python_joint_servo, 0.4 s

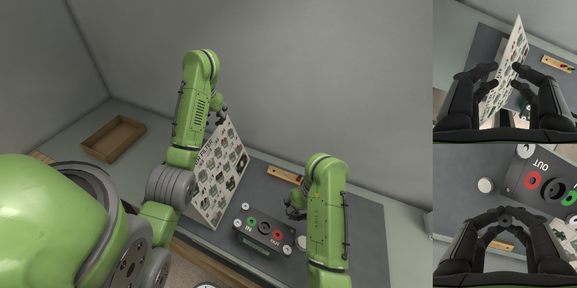R joints -17 -17 71 61 115 153 20, 467 -84 999, 0 -1 -100, -38 93 -1, 0, tips 19 -6 146, 18 7 146, -18 7 146, -18 -6 146. L joints 12 3 83 47 120 148 -141, 586 303 1183, 33 6 -94, 34 -94 6, 22, tips 19 19 147, 18 -19 146, -18 -19 147, -18 19 146. Torso joints 800. Base. Camera 104 37 1645, 60 31 -74, 46 -89 0
right.servo_j([-0.294, -0.294, 1.234, 1.066, 2.001, 2.674, 0.347])
right.gripper.move(0.000)
right.move_thumb(0.019, -0.006, 0.146)
right.move_index(0.018, 0.007, 0.146)
right.move_middle(-0.018, 0.007, 0.146)
right.move_ring(-0.018, -0.006, 0.146)
left.servo_j([0.207, 0.053, 1.442, 0.819, 2.098, 2.582, -2.465])
left.gripper.move(0.022)
left.move_thumb(0.019, 0.019, 0.147)
left.move_index(0.018, -0.019, 0.146)
left.move_middle(-0.018, -0.019, 0.147)
left.move_ring(-0.018, 0.019, 0.146)
torso.move(0.800)
base.move(0.000, 0.000, 0.000)

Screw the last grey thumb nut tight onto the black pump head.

right.servo_j([-0.319, -0.342, 1.273, 1.071, 2.017, 2.662, 0.237])
right.move_thumb(0.018, -0.002, 0.145)
right.move_index(0.018, 0.001, 0.144)
right.move_middle(-0.018, 0.001, 0.144)
right.move_ring(-0.018, 0.000, 0.144)
left.servo_j([0.207, 0.054, 1.439, 0.819, 2.099, 2.581, -2.464])
left.move_thumb(0.018, 0.019, 0.146)
left.move_middle(-0.018, -0.020, 0.146)
base.move(0.000, 0.000, 0.001)
